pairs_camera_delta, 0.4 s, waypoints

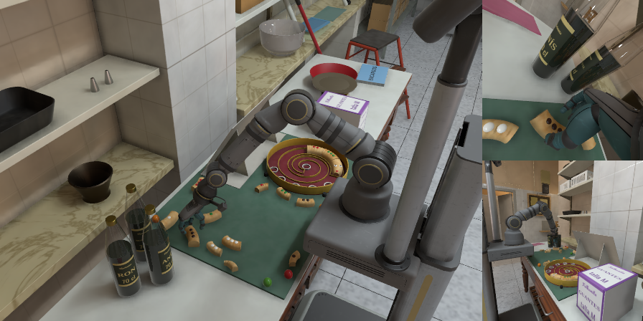R -155 220 1326, 8 78 63, -95 24 -18, 28, tips 13 11 104, 13 67 105, 5 36 62. Base. Camera 1045, 0 -79 -61

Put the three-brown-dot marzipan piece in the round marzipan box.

position x=-2 y=+23 z=+21 rotation rx=+0.0 ry=+0.4 rz=+0.4 grip=-3 thumb thumb_x=+0 thumb_y=+3 thumb_z=+0 index index_x=+0 index_y=-3 index_z=+0 middle middle_x=+0 middle_y=+0 middle_z=+0 | base forward=+0 left=+0 turn_left=+0.0
